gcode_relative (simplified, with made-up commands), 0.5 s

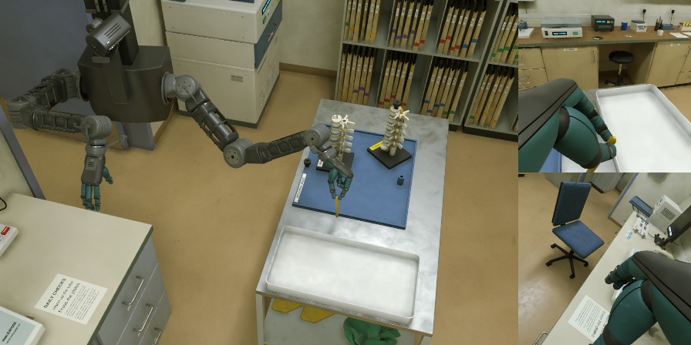R 592 72 326, 3 2 -100, 99 -12 3, 96, tips 15 -12 123, 21 106 124, 4 106 125, -13 107 122. L 445 840 213, 57 -9 -82, -16 -99 0, 0, tips 15 -35 124, 16 -54 125, 7 -45 63, -10 -43 56. Base. Camera 1669 704 1604, -69 -8 -72, -9 100 -2

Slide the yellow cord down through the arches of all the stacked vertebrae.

T2 G91 G1 X-0.6 Y-0.5 Z-3.2
